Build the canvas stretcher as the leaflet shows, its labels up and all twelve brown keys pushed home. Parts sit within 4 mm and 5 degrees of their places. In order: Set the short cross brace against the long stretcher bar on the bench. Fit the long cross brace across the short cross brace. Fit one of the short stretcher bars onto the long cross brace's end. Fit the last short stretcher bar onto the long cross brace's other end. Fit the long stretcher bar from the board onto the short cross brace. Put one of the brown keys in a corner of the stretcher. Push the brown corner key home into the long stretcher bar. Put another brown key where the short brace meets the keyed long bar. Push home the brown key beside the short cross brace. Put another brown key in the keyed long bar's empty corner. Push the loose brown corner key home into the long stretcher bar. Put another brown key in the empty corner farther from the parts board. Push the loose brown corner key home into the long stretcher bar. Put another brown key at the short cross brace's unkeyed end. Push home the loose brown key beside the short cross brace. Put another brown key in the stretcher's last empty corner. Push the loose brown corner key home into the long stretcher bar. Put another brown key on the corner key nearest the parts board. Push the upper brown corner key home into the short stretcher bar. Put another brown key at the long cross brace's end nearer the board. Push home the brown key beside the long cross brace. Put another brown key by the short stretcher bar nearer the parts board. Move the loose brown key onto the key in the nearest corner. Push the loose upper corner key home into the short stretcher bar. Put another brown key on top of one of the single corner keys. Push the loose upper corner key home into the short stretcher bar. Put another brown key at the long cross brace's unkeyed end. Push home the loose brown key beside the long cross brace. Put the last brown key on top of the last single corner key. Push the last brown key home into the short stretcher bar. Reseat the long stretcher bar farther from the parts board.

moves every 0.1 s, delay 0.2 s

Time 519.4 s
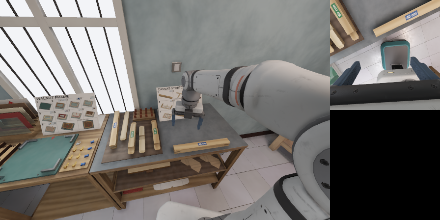C538 R528596347500600501598500482110e546518258

hold
R500503500
R500509500e500509500
R500517500e500518500
R500523500e500522500
R500525500e500521501
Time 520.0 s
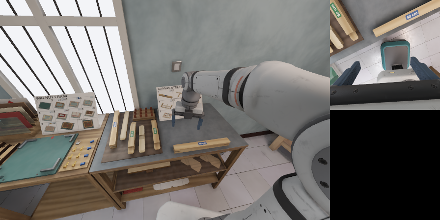C538 R528596347500600501598500482110e546518258

R500523500e500521500
R500519500e500521499
R500513500e500520498
hold
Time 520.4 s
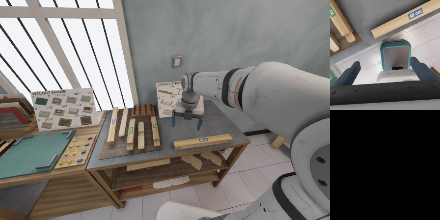C538 R528597347500600501598500482110e546518258

hold
hold
hold
hold
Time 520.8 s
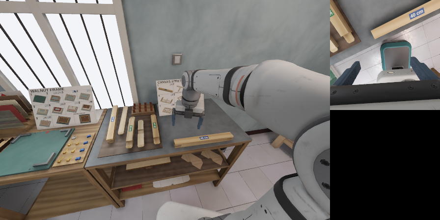C538 R528595347500600501598500482110e546518258

B501500500
B508500503
B519500508
B530500515
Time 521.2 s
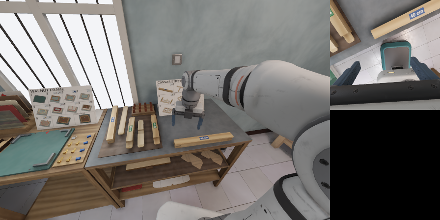C538 R528595347500600501598500482110e546518259

B538501522
R499501501 B543501526
B543501527
B537501525
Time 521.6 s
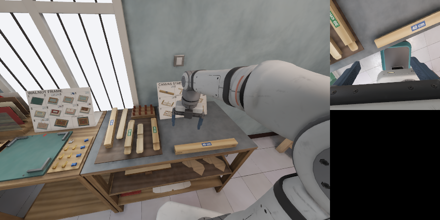C538 R528596347500600501598500482110e546518258

B528502521
R500499498 B516502513
hold
hold
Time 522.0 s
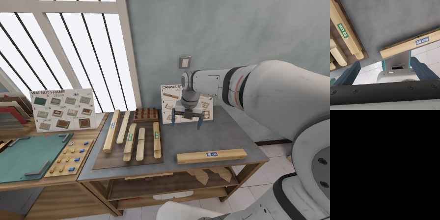C538 R528596347500600501598500482110e546518257

R500499498
hold
hold
hold
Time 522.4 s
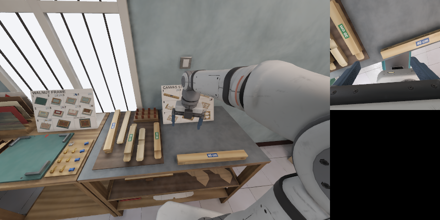C538 R528596347500600501598500482110e546518258

R490506505500499500460 B500500500
R478513511500497500460
R467520517500496500460
R461523519500495500460
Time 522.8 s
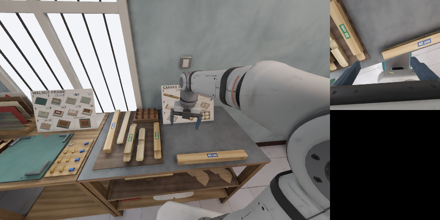C538 R523598349500600501599500484106e545518262

R458524521500494500460
R458525521500495500466
R458525521500495501500
R457525521500495501500
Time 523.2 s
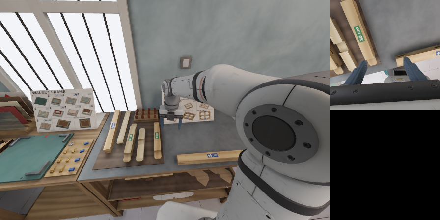C538 R505609358501600500600499491071e538520276

R457525522500494500500
R458526522500494500500
R458525521501495501500
R458525521501495501500
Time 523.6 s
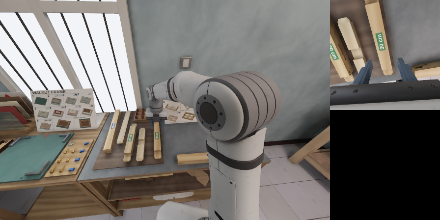C538 R487620367501600500600499500055e528526292

R459524520500495501500
R462523519500495501500
R469518515500496500500
R478512511500497500500
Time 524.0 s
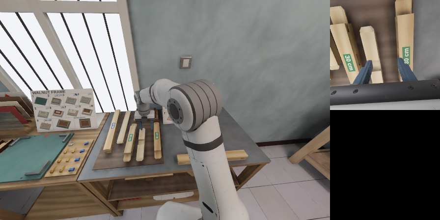C538 R467632376500600500600500508055e516536304

R489506506
hold
hold
hold
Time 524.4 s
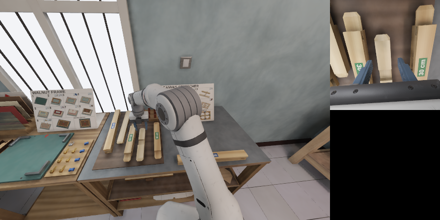C538 R463634378500600500599500510055e511540308

hold
R498511501501500501500
R497522502
R497525501
R498521500
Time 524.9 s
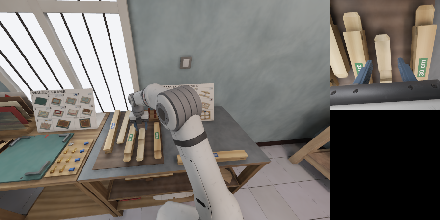C538 R462637379499600500599500510055e510541310

R500519500
R500516500
R500510500
hold
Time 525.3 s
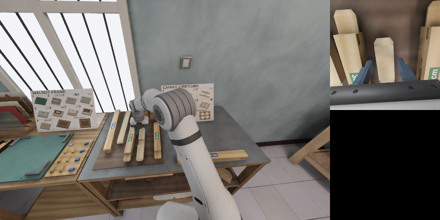C538 R462647379499600500599501510055e509544312

hold
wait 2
R500499500500500500460
R500500500500500500460
R500500500500500500460
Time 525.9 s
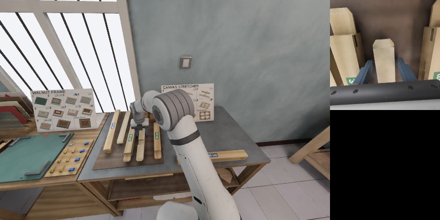C538 R462648379499600500599501510055e508545312

R500500500500500500460
R500499500500500500460
R500499500500500500490
R500497500500500500490
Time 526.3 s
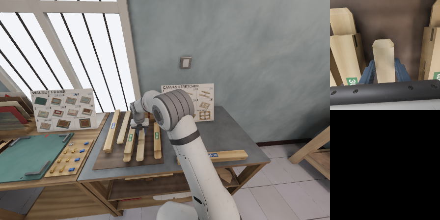C538 R462648379499600500599500510039e508545312

R500487500500500500490
R501475500500501500500
R503468499500502500500
R506468498500505500500
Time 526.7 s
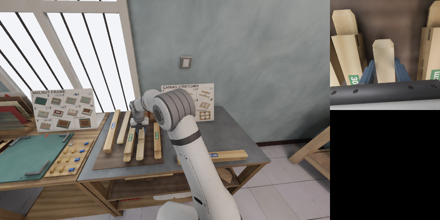C538 R462643379499600501600501510039e510543310

R513478497500511500500
R521490496500518500500
R529497494499525500500
R533499492499529499500
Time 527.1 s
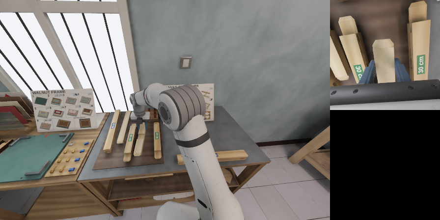C538 R467633378499600501600501493039e515538306

R538499491500532499500
R541499491500534499500
R542499491500536500500
R542500491500536500500
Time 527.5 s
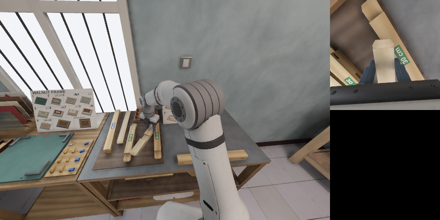C538 R483633375500600501585500448039e523532301

R542499490499536500500
R542499491499536500500
R542499491500536499500
R542499491500536499500
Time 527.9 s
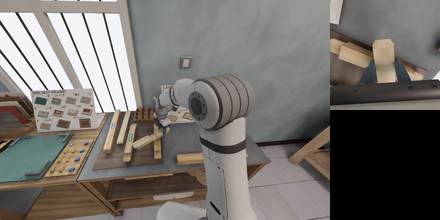C538 R502633371500600501545501411039e531528296

R541499491500536500500
R541500491499536500500
R542500490499536499500
R542499491500536499500
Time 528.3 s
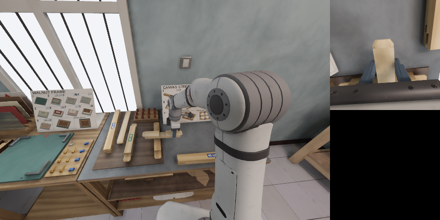C538 R520633367500600500492500400039e539525291

R541499491500535500500
R541499491500535500500
R542499491500536499500
R541499491500536499500
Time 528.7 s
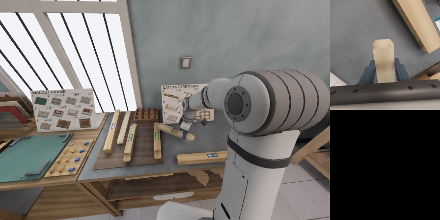C538 R539633363500600500441500419039e545523287

R540500491500535500500
R538500492500533500500
R534499493500529499500
R529500494500524499500
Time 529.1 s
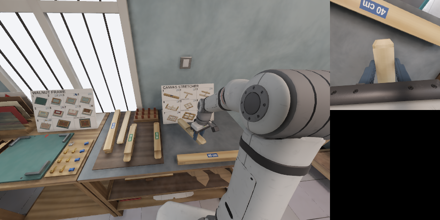C538 R556633360500600499408499461039e550522284

R522505495500519499500
R515511496500513500500
R507516498500507500500
R503518499
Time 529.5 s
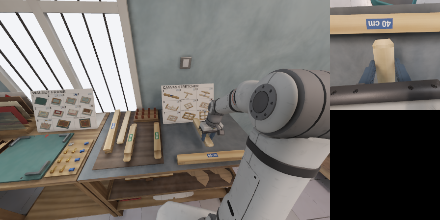C538 R567636358500600499401500489039e553522285

R500512500
hold
hold
hold
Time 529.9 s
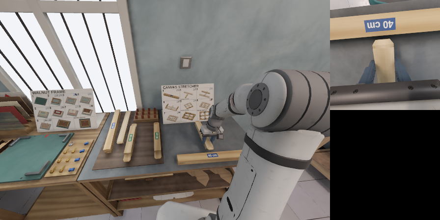C538 R567641358500600499400500492039e554523288

R501509501501500500500
R503518502
R503521501501500500500
R502518498
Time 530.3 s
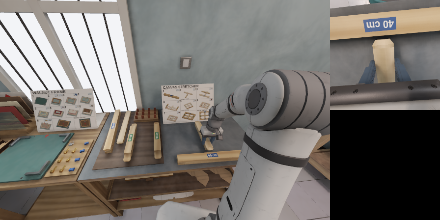C538 R568645358500600500400500492039e554524291

R502510492
R502503487
R501500484
R501499484
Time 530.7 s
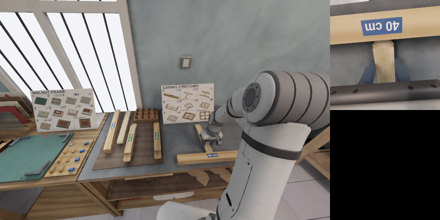C538 R569650355500600501400500492039e555525292

R501499484500499500500
R500499485
R500500491500499500500
R500500496
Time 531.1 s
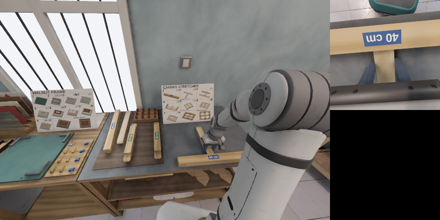C538 R569650349500600501400500491039e555523287

hold
hold
R500500500500500500516
hold
hold
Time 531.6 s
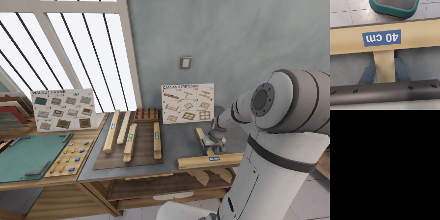C538 R569650348500600500400500490039e555523286

hold
hold
hold
R500493500
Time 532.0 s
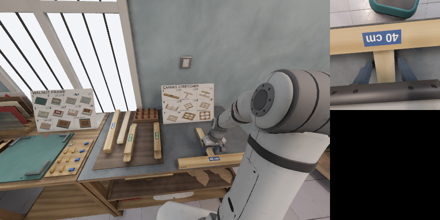C538 R569650348500600500400500490055e555523287

R500481501
R499470500500499500500
R497463499500496500500
R491467499500490500500
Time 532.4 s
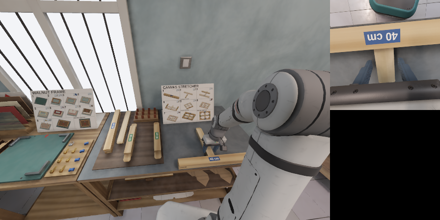C538 R569645348500600500400500490055e553521281

R484481498500483500500
R478492498500476500500
R474496497500470500500
R470496496500466501500
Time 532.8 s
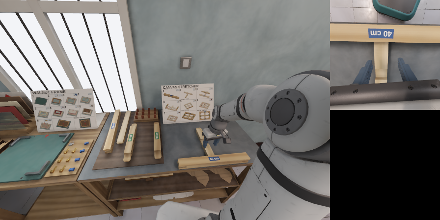C538 R563633347500600501406501466055e550519273

R469496496500465501500
R469496496500464500500
R468496496500464500500
R468496496500465501500
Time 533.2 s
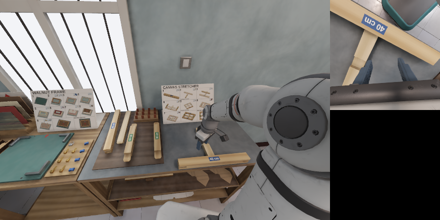C538 R549631345500600501436501423055e547519269

R469496496499465501500
R469496495499464501500
R468496496500464501500
R468495496500464501500
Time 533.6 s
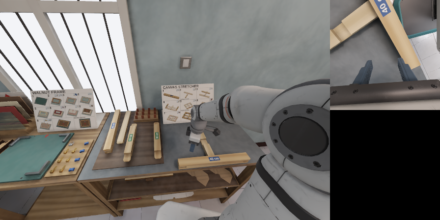C538 R537630343500600500478500402055e545518267

R469496496500464501500
R469496496500465501500
R469496496500465500500
R468496496500464500500
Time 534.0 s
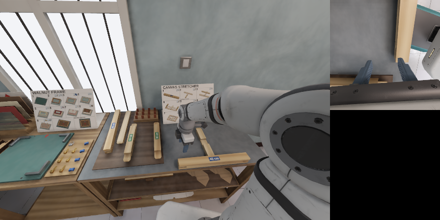C538 R522628341499600500539500408055e544518266

R468496496500464501500
R469496497499464501500
R470496499499464500500
R471496504500465501500
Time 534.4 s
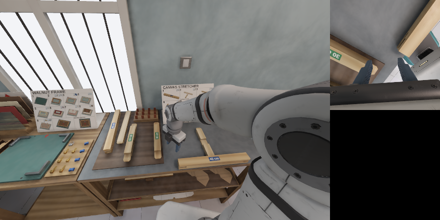C538 R509626339500600500577500436055e541519268

R472496509500465501500
R473497514500464501500
R474498518500464500500
R475497520500464500500
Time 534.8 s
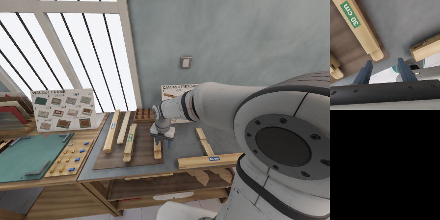C538 R497624342500600500599500485055e536520274

R475496519500464501500
R474497519500464501500
R475497520500465500500
R475497520500464500500
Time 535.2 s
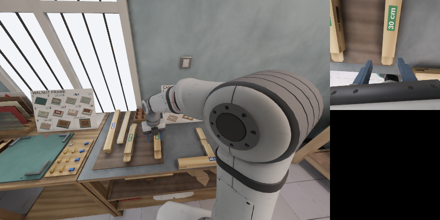C538 R484623351500600500589500545055e530523282

R475497519500464501500
R475497519500464501500
R474497520500464500500
R474497520500464500500
